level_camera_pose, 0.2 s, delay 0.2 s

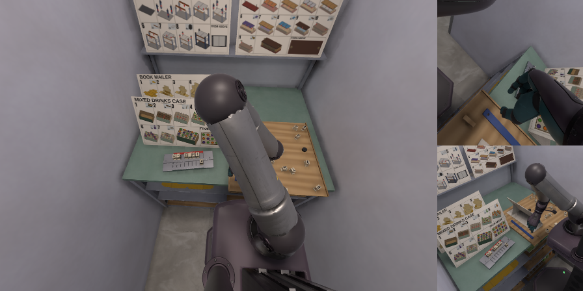R 85 704 289, -2 99 10, -99 0 -16, 19, tips 15 23 124, 15 71 126, 7 44 74, -10 40 66, -21 39 60. Base. Head 3 57. Camera 842, 0 84 54, 100 0 0
R521676322498599510401500484019t500500500i500500500m500500500r500500500l500500500 B500500500 E500500

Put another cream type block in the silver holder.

R544682316491599510429500430019m500499499r500500499l500501499
